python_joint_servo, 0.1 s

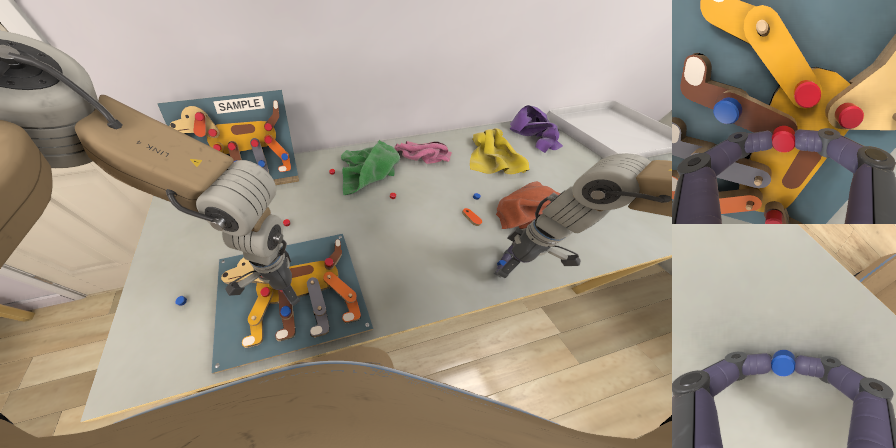R joints 97 57 -126 92 -59 2 -13, 367 -445 -3, 0 0 -100, -74 67 0, 17, tips 0 -18 129, 0 16 128. L joints 102 7 -120 117 -59 -3 57, 288 122 37, 0 0 -100, 76 65 0, 14, tips 0 15 128, 0 -15 129. Torso joints 472. Base. Head 0 53. Camera 98 -2 552, 59 0 -80, 0 -100 0
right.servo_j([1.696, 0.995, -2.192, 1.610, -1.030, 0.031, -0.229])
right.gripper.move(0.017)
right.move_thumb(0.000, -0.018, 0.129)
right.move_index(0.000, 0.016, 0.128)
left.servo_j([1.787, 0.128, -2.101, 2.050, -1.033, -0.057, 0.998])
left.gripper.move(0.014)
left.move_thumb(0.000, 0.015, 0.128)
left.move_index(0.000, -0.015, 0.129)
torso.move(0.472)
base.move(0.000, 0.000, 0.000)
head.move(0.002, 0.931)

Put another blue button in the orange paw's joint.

right.servo_j([1.696, 0.996, -2.192, 1.611, -1.030, 0.030, -0.228])
right.gripper.move(0.000)
right.move_thumb(0.000, -0.007, 0.123)
right.move_index(0.000, -0.001, 0.119)
left.servo_j([1.778, 0.126, -2.106, 2.049, -1.031, -0.067, 0.998])
left.gripper.move(0.000)
left.move_thumb(0.000, 0.004, 0.123)
left.move_index(0.000, 0.004, 0.117)
base.move(0.000, 0.000, -0.001)
head.move(0.004, 0.931)
